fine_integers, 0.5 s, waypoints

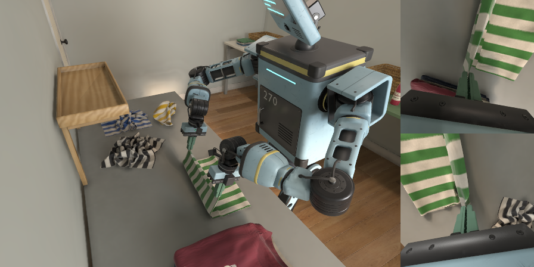R 424 -163 922, 24 1 -97, 97 1 24, 2. L 432 151 925, 23 -1 -97, -97 -1 -23, 2. Base. Camera 735 693 1611, -33 -76 -56, -92 39 0
42400,-16273,92198,20859,21089,2608,200,43173,15086,92453,-21079,20951,-2528,231,0,0,0

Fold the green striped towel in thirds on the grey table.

34182,-16117,88795,20144,20355,3839,3,35042,15373,88866,-20374,20247,-3760,0,-4,-1,0
